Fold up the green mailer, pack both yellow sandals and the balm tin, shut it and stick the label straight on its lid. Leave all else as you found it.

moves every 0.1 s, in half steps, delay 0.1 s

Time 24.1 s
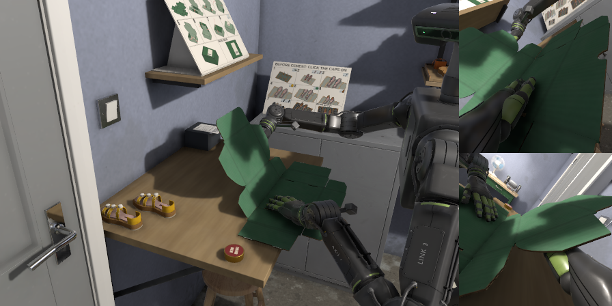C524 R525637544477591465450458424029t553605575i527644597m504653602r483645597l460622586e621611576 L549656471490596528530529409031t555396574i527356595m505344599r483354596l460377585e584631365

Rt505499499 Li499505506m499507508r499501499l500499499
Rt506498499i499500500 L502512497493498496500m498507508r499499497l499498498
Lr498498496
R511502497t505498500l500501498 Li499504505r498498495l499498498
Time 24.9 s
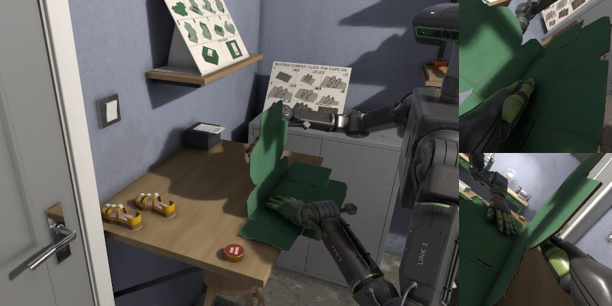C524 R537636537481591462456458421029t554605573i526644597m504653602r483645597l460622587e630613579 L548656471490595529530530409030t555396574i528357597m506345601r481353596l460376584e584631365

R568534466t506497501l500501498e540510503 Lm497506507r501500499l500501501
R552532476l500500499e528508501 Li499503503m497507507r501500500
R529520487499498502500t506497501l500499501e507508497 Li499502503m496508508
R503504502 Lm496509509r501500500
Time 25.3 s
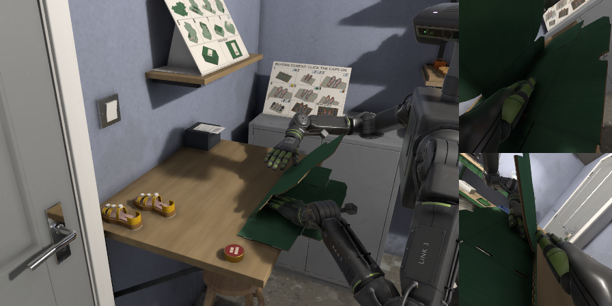C524 R552642529481591462457458420029t556604574i526644597m504653602r483645597l460624584e643615581 L549656471490595528530530409030t555396574i527356597m505345601r482354596l460377585e584631365

R464482525500502500500 Li498503503
R432470545502506501500 Li498503504
R419478556502510501500 Li499503503m496509509
R427494561500512500500 Li499502502m496510510r500500499
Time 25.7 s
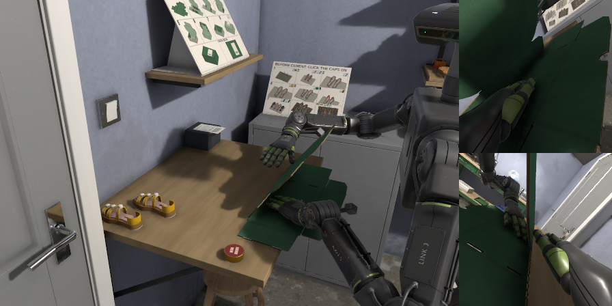C524 R545640534480591463456458421031t559602575i526644597m504653602r483645597l460623585e638615580 L548656471490595528530530409030t555396574i526356597m505346601r482354597l460377585e584631365

R461504572504514498500t499500500 Lr500500499
R496506582509514496500t498501500 Li499503502r500500499
R524504590513512494500t497501500e507472519 Li499503503
R542502592514512492500t497501499 L505514496r500500498
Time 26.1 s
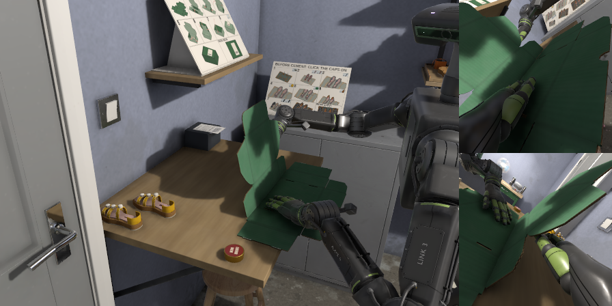C524 R535639549479592467448461424031t558602575i526644597m504653602r483645597l460623585e631612580 L548656471490595529529530409029t555396574i526357597m505346601r482355598l460377585e584631365

R548502593515512491500 Li499504504m496510510r500499497
R545502584513510490500 Li500503503r500498496
R528502550 Li500503503r501498495
R511502516t499501500 Lr501497494
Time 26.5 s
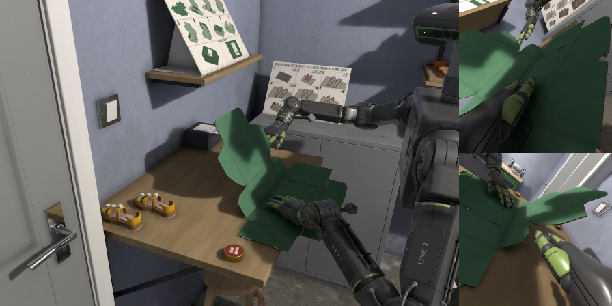C524 R544640569483596479439473425030t555603574i526644597m504653602r483645597l460623585e639606585 L548656471490595528530530409029t555396574i526357597m504346601r482355598l460377585e584631365

L503514495r500496493
Li501502503r500501501
Rt501500500
Li501503504r500502504
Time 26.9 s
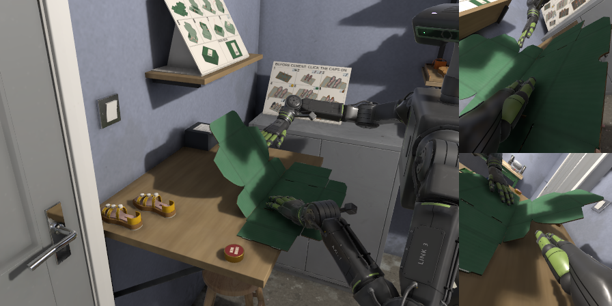C524 R545640571484597479439474425029t554604574i526644597m504653602r483645597l460623585e640606586 L548656471490595529530530409029t555396574i526357597m504346601r482351591l460377585e584631365

Li501503503m497510511r500502503
hold
hold
Li502503503m497509509
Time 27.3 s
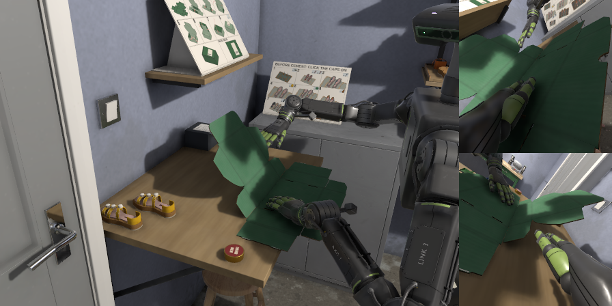C524 R545640571484597479439474425029t556604574i526644597m504653602r483645597l460623585e640606586 L548656471490595529530530410029t555396574i526357597m504346601r482355597l460377585e584631365

Re477514488 Li502502503r500501501
Re473530479
R503502499e471536475 Lm497510510r500501502
Re469536474 Li501502502m497511510
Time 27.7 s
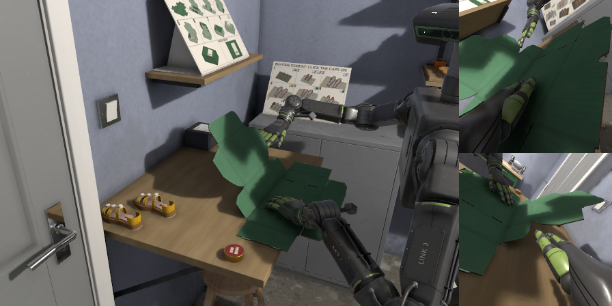C524 R545640571484597479439474425029t556604574i526644597m504653602r483645597l460623585e639608584 L548656471490595528530530410030t555396574i527357597m504346601r482355597l460377585e584631365

Re466534472
Re465534469 Lr500501501
Re463532468 Lm498511511r500501500
R513512494504502498500e478532470 Li501502502r499500500
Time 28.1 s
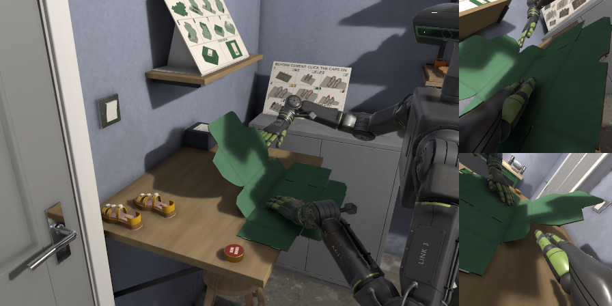C524 R545640571484596479439474425029t556604574i526644597m504653602r483645597l460623585e636616579 L548656471490595529530530410029t555396574i527357597m504347601r482355597l460377585e584631365

R535534477509506494500e515534479 Lm498512512r500501501
R555554464513508490500e547530489 Lm498511511
R566558461515508488500
R568536469511502490500 Lm498511511
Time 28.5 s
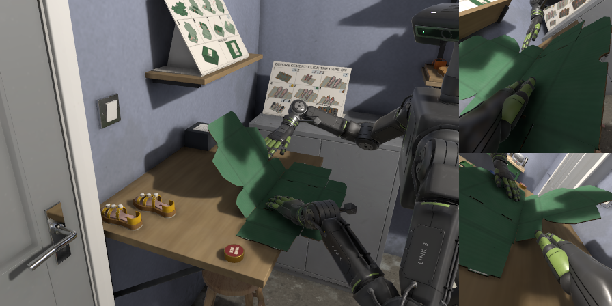C524 R551646566488598486435481426029t556604574i526644597m504653602r483645597l460623585e642623575 L548656471490595529530530410029t555396574i527357597m504346601r482355597l460377585e585631365

R570490485505490496500i501500500
R564454488501482498500
R545444464498478499500
R520452437498478499500 Lm498511512
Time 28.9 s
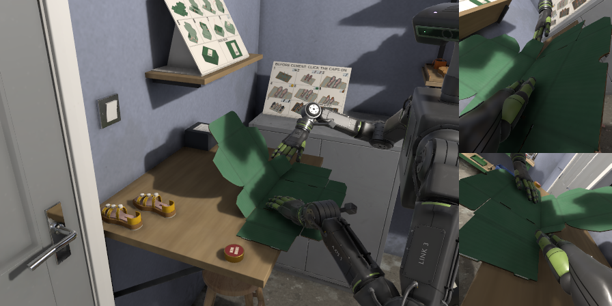C524 R566646562492599491438488422029t556604574i526643597m504653602r483645597l460623585e654622577 L548656471490595529530530410029t555396574i527357597m504346602r482355597l460377585e585631365

R495468420498486499500
R482484426500494500500 Li501502501
R487496459m501501499 Lm498513512
R501504506m501501499 Lm498512511r501501502
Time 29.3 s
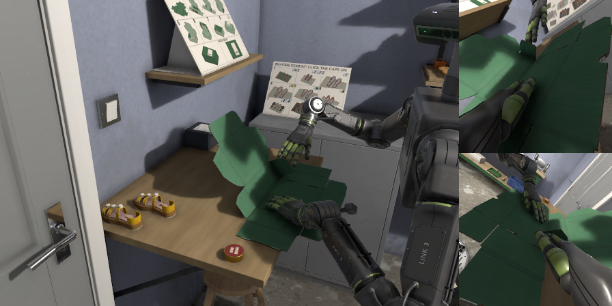C524 R566638546494599490446489416029t556604574i527643597m503652603r483645597l460623585e649623577 L548656471490595529530530410029t555396574i527357597m504346602r482355597l460377585e585631365

R509518555497504501500 Li500501501m498514513
R515528582497508501500m501501499 Li500500501m499511511
R525528578496508502500 Lm499512511r500501501
R542520549494508506500m500499500 L503512495490502496500
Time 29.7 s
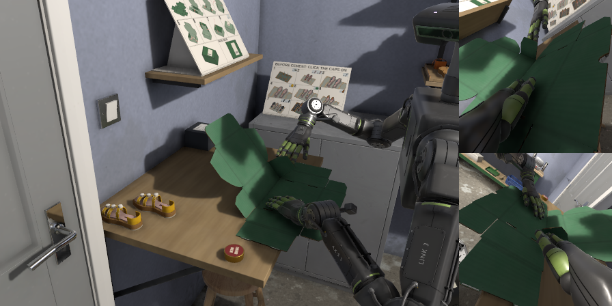C524 R567641554493599489444487418029t556604574i527643597m505654602r483645597l460623585e652622578 L548656471490595529530530410029t555396574i527357597m504347602r483355598l460377585e585631365

R568506504490508508500m499499501 L502502492490504496500i500501502r500501500
R587496469485510509500e592510479 L501494487490506496500r500500499
R595494453483510513500e601514466 L502490485492508498500i499500500r500501500
R590502445483510513500e594520450 L501482498494510499500m500509509r500499499
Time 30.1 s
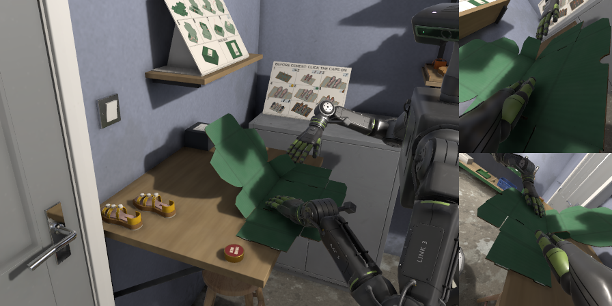C524 R579643557487598483440478423029t556604574i527643597m504653602r483645597l460623585e670622576 L548655470491596527528529408028t555396574i527357598m504349604r483356598l460377585e582629364

R573520435483510513500 L497468531494512499500m500506506
R558534425483512513500 L496458561495514497500i500499499m501504504
R550540423482514515500 L496452572494514499500m501495495e438516582
R543532435485512512500 L496452572496514500500m501492492
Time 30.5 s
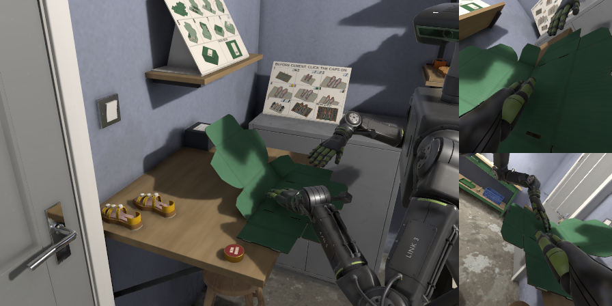C524 R594646542475593472438463431029t556604574i527643597m504653602r483645597l460623585e692628561 L547648475494597525520526405024t555396574i527357597m503357612r483355597l460377585e574629371

R526518465491506506500 L497450571496514500500m501491491
R511506490 L495450570497514501500
L496452572498514499500m500497497
L497460562498512499500
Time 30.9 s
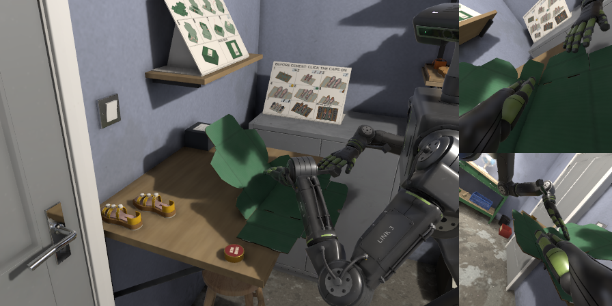C524 R599650533468589468436454438029t556604574i527643597m504653602r483645597l460623585e701630547 L545638490497598522510522403029t555396574i527356597m504348603r483355597l460377585e561629391

L502478532
L503494507
hold
hold
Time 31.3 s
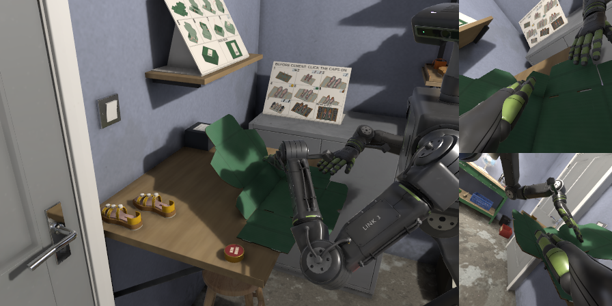C524 R599650533468589467436454438029t556604574i527643597m504653602r483645597l460623585e701630548 L544633498499598521505521402029t555396574i527356597m504347602r483355597l460377585e555627400

L503500502
hold
R504502505 L502502504
hold
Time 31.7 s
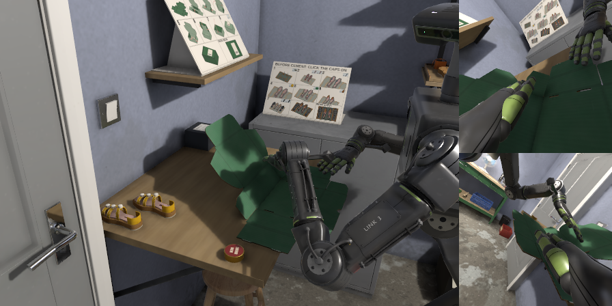C524 R599650533468589467436454438029t556604574i527643597m504653602r483645597l460623585e701630548 L544632498499598521505521402029t555396574i527356597m504347602r483355597l460377585e556627400

hold
hold
R503502502 L503500502t500501501i499502502
Lt502507506i495518517m500515512r500505505l500501501
Lt499519512i490549530m499561524r501536522l501512510
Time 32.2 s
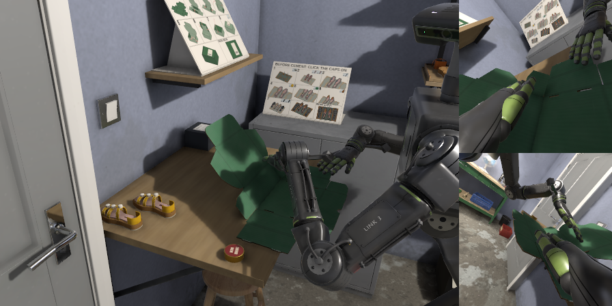C524 R599650533468589467436454438029t556604574i527643597m504653602r483645597l460623585e701630548 L544633498499598521505521402029t555396575i526358598m504347602r483355597l460377585e556627400

Lt490532513i491579527m501599498r505584512l508554518
Lt477542506i496576512m502590463r507597472l516580492
Lt471542497i500547500m502551453r506568451l516568465
Lt477530493i501516497m501514471l513533461
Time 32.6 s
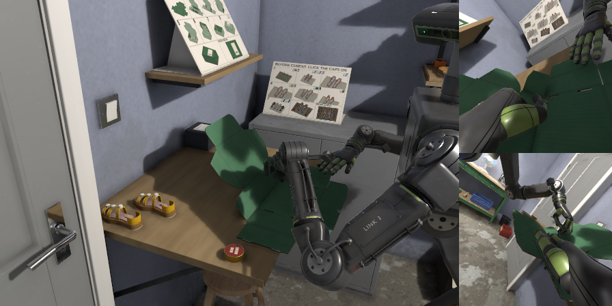C524 R599650533468589467436454438029t556604574i527643597m504653602r483645597l460623585e701630548 L544633498499598521505521402000t540431588i517441627m505451595r488451598l467447595e556627400

Li500504499l506505479
Lt492504496m500501495r500501494l501500493
Lt497501498i500502499r500500496l501500496 B498501499
Lt499501498l500500497 B488506494
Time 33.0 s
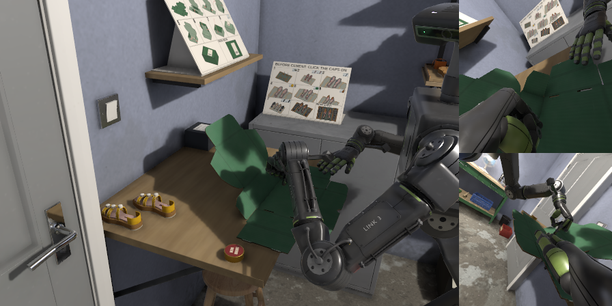C524 R599650533468589467436454438029t556604574i527643597m504653602r483645597l460623585e701630548 L544633498499598521505521402000t522454582i517451625m506456577r490460569l478461562e556627400

Lt499501499 B474513488
Lt499501499i500501500 B462520482
Li500502499 B455524479
Li500501500 B454525479
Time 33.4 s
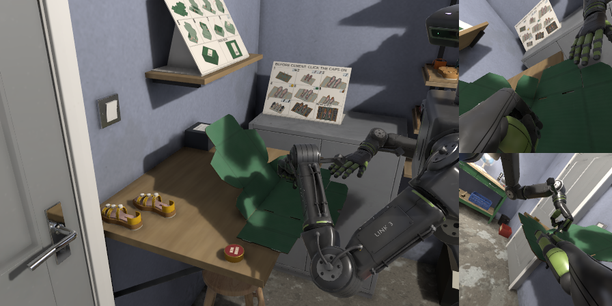C524 R611650525467589469434455440029t556604574i527643597m504653602r483645597l460623585e711630537 L554633492500598521501521402000t521456580i517452625m506457575r490460566l478462560e561627394

Li500499500 B460521482
Li500499500 B472515487
Li500499500 B487507493
Li500498501
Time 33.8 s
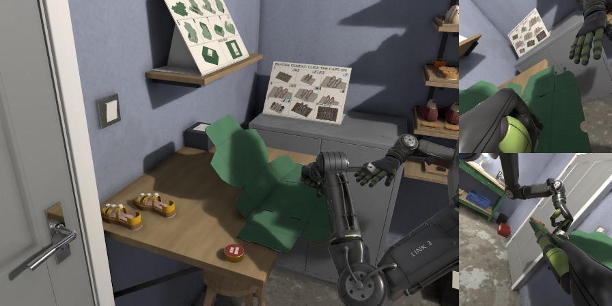C524 R626650512465589471431454443029t556604574i527643597m504653602r483645597l460623585e727630519 L568632481500598522497522402000t521456580i518455624m506457575r490460566l478462560e570627385

Li500498501
hold
hold
hold
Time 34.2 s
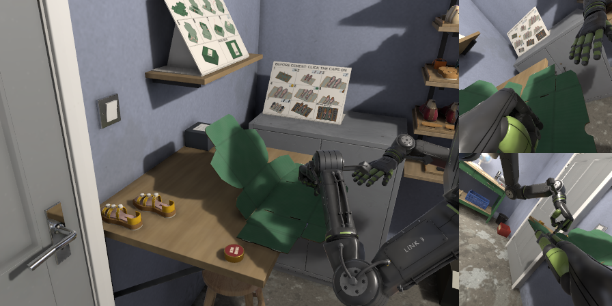C524 R624650514466589470431454444029t556604574i527643597m504653602r483645597l460623585e727630519 L566633484501598521496521402000t521456580i518453624m506457575r490460566l478462560e570627385

hold
hold
hold
hold
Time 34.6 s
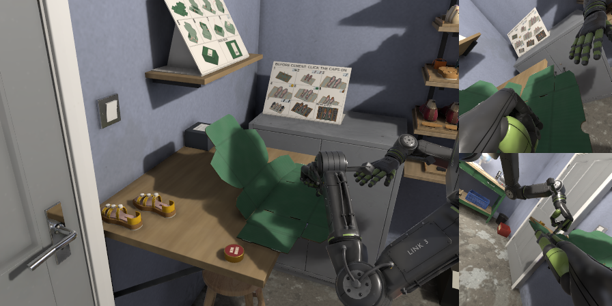C524 R625650513465589470431454444029t556604574i527643597m504653602r483645597l460623585e727630518 L567633482501598522497522402000t521456580i518453624m506457575r490460566l478462560e570627384

R505514489497496505500 L477510514500498500500
R506532475494492510500 L451520526500496500500
R509558466495494509500 L440526533499496502500
R507578462496498507500 L439526535499496502500
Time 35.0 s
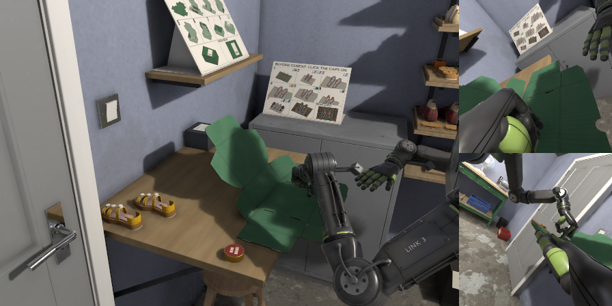C524 R625655509463587467435450443029t556604574i527643597m504653602r483645597l460623585e727632515 L560636486501598521498521402000t521456580i518453624m506457575r490460566l478462560e569627386

R487582459494498506500 L440526536499496502500
R463576461494496506500 L445526532499496502500
R436554475 L467526520
R416528491 L491524506500498500500
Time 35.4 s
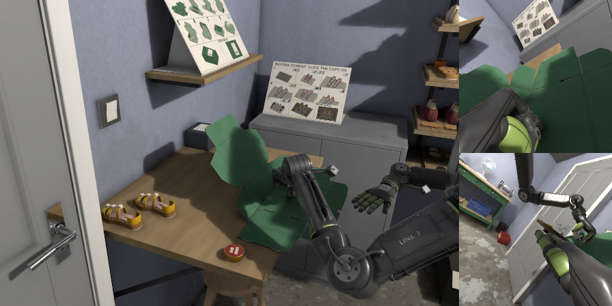C524 R620672500460584463438446443029t556604574i527643597m504653602r483645597l460623585e724638507 L546641493500598521501521402000t521456580i518453624m506457575r490460566l478462560e568625393

R413508508 L502530497i499498501
R424494517503500499500 L503538495
R454472514 L503540495
R485450505501500498500
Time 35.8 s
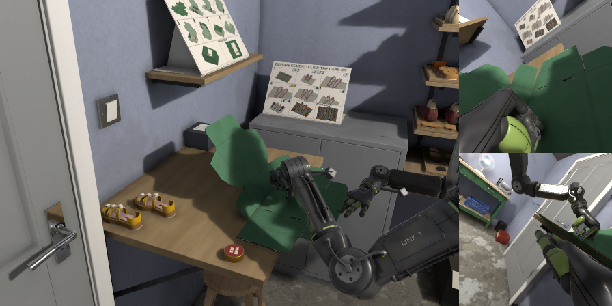C524 R602672502461584464438446442029t556604574i527643597m504653602r483645597l460623585e707645512 L546641494499597524501524403000t521456580i518455623m506457575r490460566l478462560e568626393

R506432501503500495500
R513422501506500494500e491492530
R505416508512500488500r500502498e475490545
R492414516518500483500l500501498e445484570 Li499496501
